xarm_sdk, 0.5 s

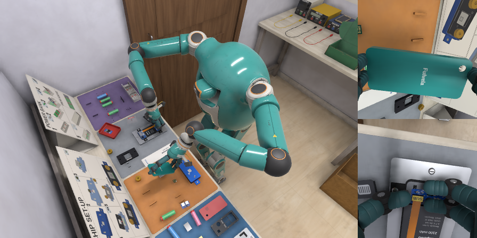R 398 -89 18, -8 1 -100, -23 97 3, 13, tips 0 -16 129, 12 14 131, -12 14 131. L 516 217 129, 61 -4 -79, 79 8 61, 120, tips 0 70 145, 12 -66 147, -12 -68 147. Base. Camera 691 628 1008, -33 -54 -78, -85 53 0
right.set_servo_cartesian([397.6, -88.8, 18.3, 178.4, -4.2, -166.4])
right.set_gripper_position(88)
right.move_thumb(0.0, -15.7, 129.3)
right.move_index(11.5, 14.5, 130.6)
right.move_middle(-11.5, 14.4, 130.6)
left.set_servo_cartesian([516.1, 216.8, 129.2, 142.3, 4.7, 92.5])
left.set_gripper_position(806)
left.move_thumb(0.0, 69.8, 145.0)
left.move_index(11.5, -65.9, 147.3)
left.move_middle(-11.5, -67.9, 147.1)
base.move(0.0, 0.0, 0.0)

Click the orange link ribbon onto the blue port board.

right.set_servo_cartesian([397.6, -88.9, 16.5, 178.6, -4.2, -166.6])
right.set_gripper_position(28)
right.move_thumb(0.0, -10.6, 129.3)
right.move_index(11.5, 9.5, 130.6)
right.move_middle(-11.5, 9.4, 130.6)
left.set_servo_cartesian([516.1, 216.4, 129.4, 142.3, 4.7, 92.5])
left.set_gripper_position(704)
left.move_thumb(0.0, 57.6, 147.6)
left.move_index(11.5, -56.2, 149.3)
left.move_middle(-11.5, -58.8, 149.2)
base.move(0.0, 0.1, 0.0)
